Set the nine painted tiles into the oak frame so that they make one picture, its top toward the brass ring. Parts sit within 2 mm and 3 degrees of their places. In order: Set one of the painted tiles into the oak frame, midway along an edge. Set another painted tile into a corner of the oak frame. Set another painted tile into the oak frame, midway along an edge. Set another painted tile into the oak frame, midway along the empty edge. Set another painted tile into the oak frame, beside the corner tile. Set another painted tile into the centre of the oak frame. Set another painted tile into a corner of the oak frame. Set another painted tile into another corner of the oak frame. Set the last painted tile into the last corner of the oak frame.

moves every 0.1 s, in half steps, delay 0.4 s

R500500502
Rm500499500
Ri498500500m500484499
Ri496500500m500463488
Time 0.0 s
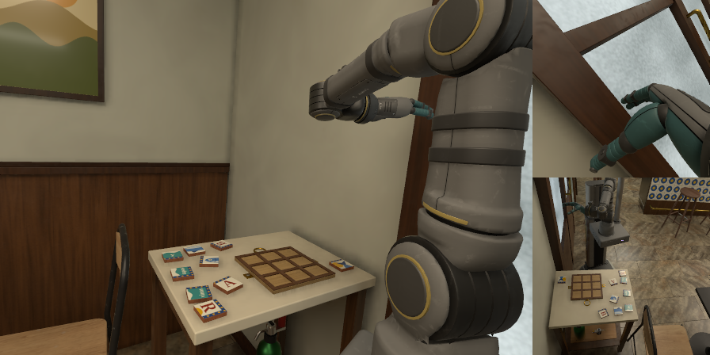C509 R578486422560509580580497440081t513490603i518589604m503590605e552474327

Ri496500500m501453468
Ri497500500m502464463
Rm501483472
hold
Rm500498494
Rm500500496
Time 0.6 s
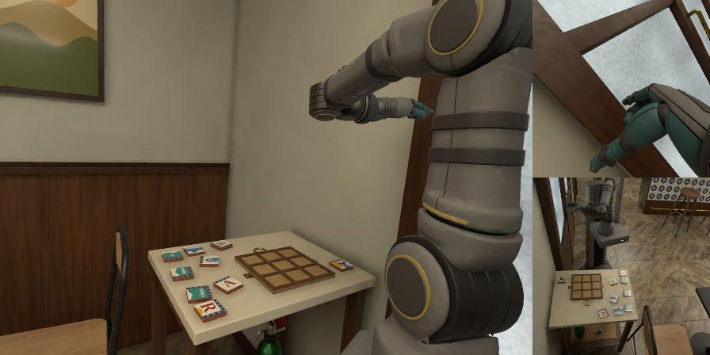C509 R578486422560509580580497440065t513490603i514589604m504546585e552474327

R495504505498498500500
R476518513493492502500
R442544529482480506500
R397576543469464511500
R350610550454450512500
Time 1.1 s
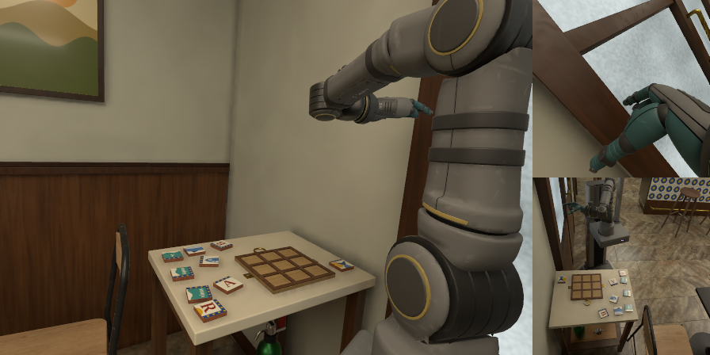C509 R578486422560509580580497440061t513489603i513589604m505536563e552474327

R307640540444436511500
R270664515434426509500
R246678478428418507500e456508529
R240686435427414503500e445510522
R248684394428414499500e438512512
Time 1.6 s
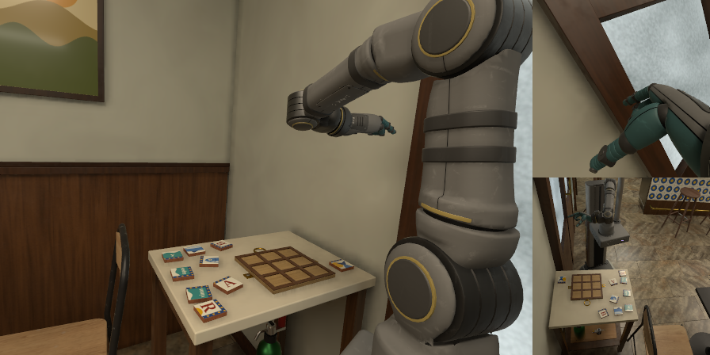C509 R558501430540529587592492461061t513489603i513589604m505537562e550474330

R270676360432416494500e436514503
R313654346440426492500e442514492
R356630346449436490500e450514486
R397602364461448493500e461512484
R432572397471462493500e473508485
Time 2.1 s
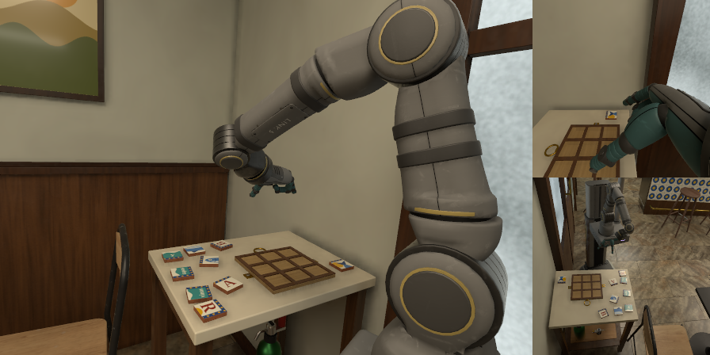C509 R503541419489572568596490526061t513489603i513589604m505537562e540476337

R464542438483478496500
hold
R498504493496496501500
hold
hold
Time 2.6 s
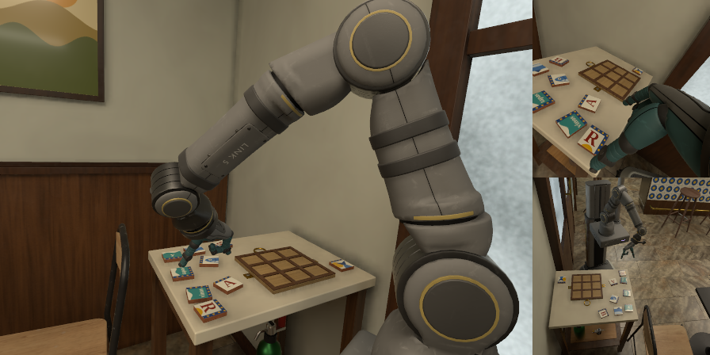C509 R475567388474590534577498564061t513489603i513589604m505537562e529479334

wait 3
R499498504
hold
hold
R501500502
hold
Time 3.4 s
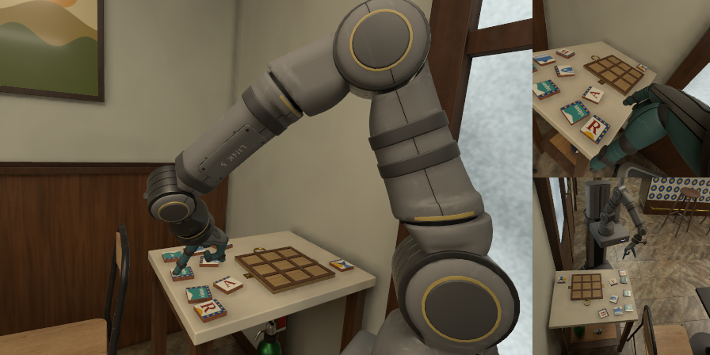C509 R474568386473591530575500567061t513489603i513589604m505537562e529479334

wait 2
B504498494
B514494480
B527488463
B538483447
B545479435
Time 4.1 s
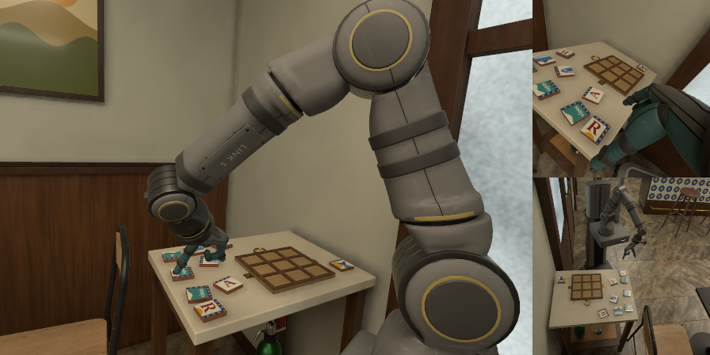C509 R474568386473591530575500567061t513489603i513589604m505537562e529479334

B549477429
B549476430
B545478436
B537483447
B526489463
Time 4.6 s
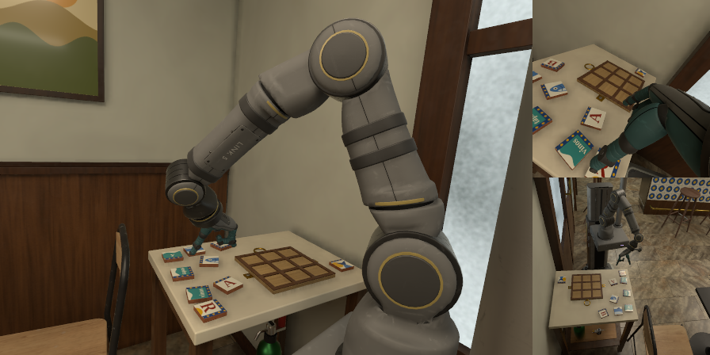C509 R478568412477591534583500556061t513489603i513589604m505537562e525479352

B513494481
hold
hold
hold
hold
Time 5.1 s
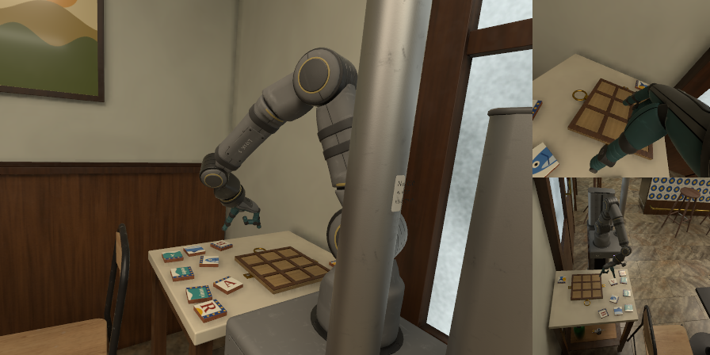C509 R490568449484591537593500538061t513489603i513589604m505537562e524479380

hold
hold
R491502505500502500500t500502500i500499500
R479508508500506500500t500507501i500493501
R457522515500512500500t500509501i500491501
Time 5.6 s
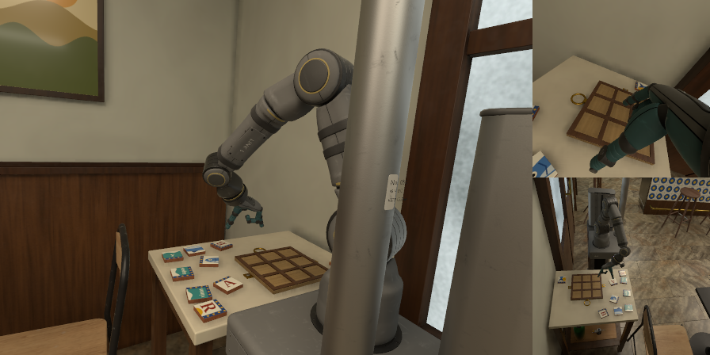C509 R491568450485591538593500537061t513489603i513589604m505537562e524479382

R442538521502516500500t500508501i500492501
R427564527502520500500t500506501i500494501
R419584532502522500500t500516501i500485501m501500498
R423594529502522502500t500503500i500497500m501500500
R433590526502518502500t500508500i500492500m500500498
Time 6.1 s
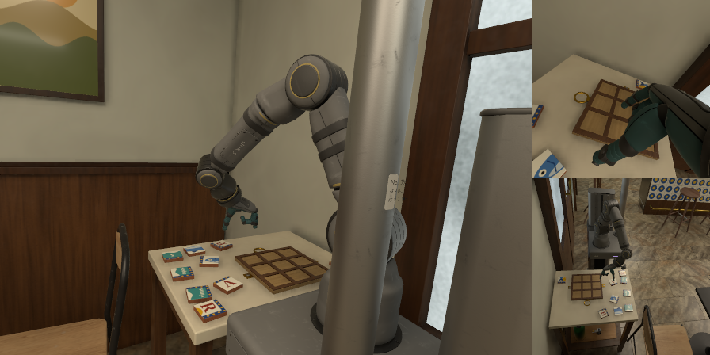C509 R487570451487591538595500533049t513497604i513581605m505537562e521481384

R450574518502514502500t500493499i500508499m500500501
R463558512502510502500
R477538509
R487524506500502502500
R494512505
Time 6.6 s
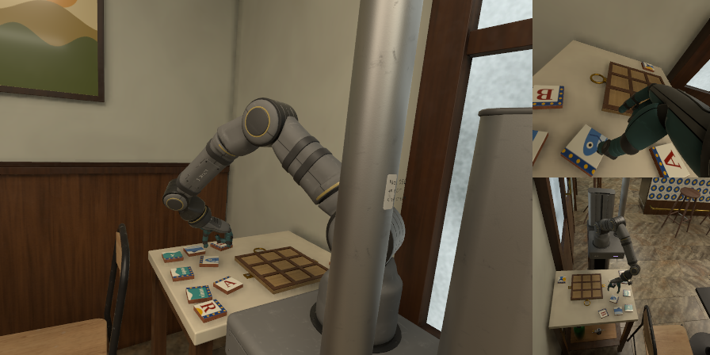C509 R471588457493591541598499517034t513507605i513571606m505537561e502498396

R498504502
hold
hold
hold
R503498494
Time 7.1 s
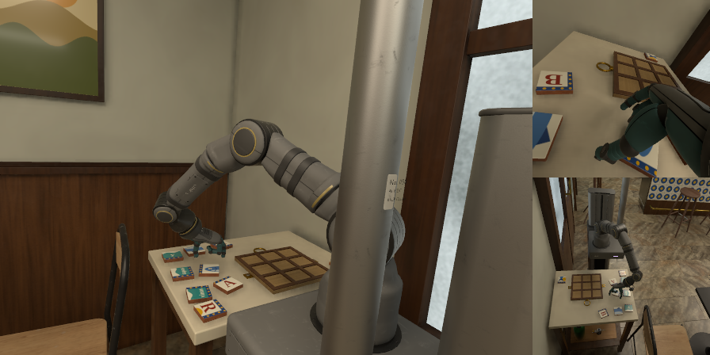C509 R466595459494591542599500514045t513500604i513578605m505537562e497508399

R506498485
R509498471
R511498458498500500500
R512498448
R514498444
